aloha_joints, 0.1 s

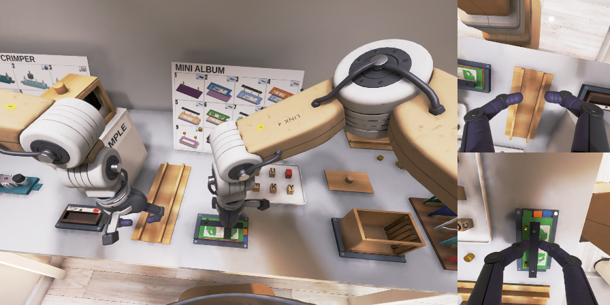R joints 92 -11 -119 91 -58 1 19, 303 -13 46, 0 3 -100, -99 13 0, 12, tips 0 -14 147, 0 14 146. L joints 97 27 -114 123 -69 -6 98, 298 202 96, 0 -1 -100, -8 100 -1, 32, tips 0 24 130, 0 -24 131. Torso joints 601. Base. Camera 94 -2 605, 63 -3 -77, -5 -100 0
[1.693, 0.469, -1.982, 2.147, -1.208, -0.107, 1.719, 0.25, 0.000, 0.024, 0.130, 0.000, -0.024, 0.131, 1.612, -0.197, -2.085, 1.584, -1.018, 0.017, 0.339, 0.09, 0.000, -0.014, 0.147, 0.000, 0.014, 0.146, 0.601, 0.000, 0.000, 0.000]

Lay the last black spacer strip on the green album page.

[1.693, 0.469, -1.982, 2.146, -1.208, -0.107, 1.719, 0.25, 0.000, 0.025, 0.131, 0.000, -0.024, 0.130, 1.610, -0.198, -2.095, 1.546, -1.014, 0.036, 0.308, 0.00, 0.000, -0.008, 0.145, 0.000, 0.005, 0.143, 0.601, 0.000, 0.000, 0.000]
